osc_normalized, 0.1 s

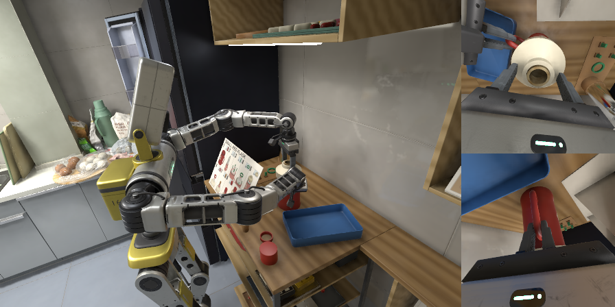R 578 89 962, 12 60 -79, -98 20 0, 14. L 596 176 1059, 0 0 -100, -10 100 0, 80. Base. Camera 303 -751 1630, 3 89 -46, 99 -9 -12

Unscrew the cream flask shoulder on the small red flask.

[0.000, 0.000, 0.000, 0.000, 0.000, 0.000, 0.98, -0.001, -0.001, -0.005, 0.000, 0.000, 0.000, 0.28, 0.000, 0.000, 0.000]
